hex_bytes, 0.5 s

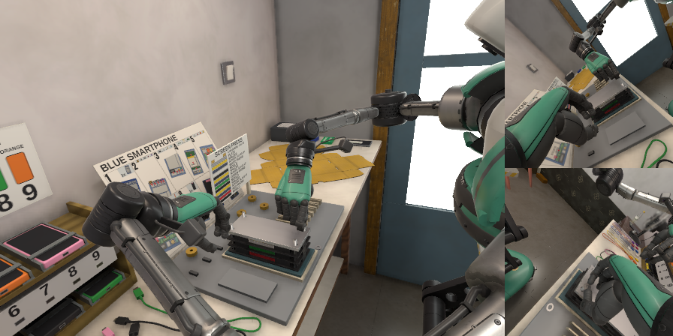R 79 395 578, -2 100 -3, -31 -3 -95, 2, tips 18 34 106, 18 58 108, 7 44 68, -10 41 60, -21 40 54. L -97 327 461, 16 94 31, -46 35 -82, 17, tips 15 -31 125, 23 -63 125, 6 -63 125, -10 -41 66, -21 -39 59. Base. Camera 494, -3 38 92, 100 9 0

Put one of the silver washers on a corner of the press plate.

807815813800800800FF480080080080D7F47F3800800800800800800800800800800800800800800800D27800800800800800800800800800800800800800800800800800800
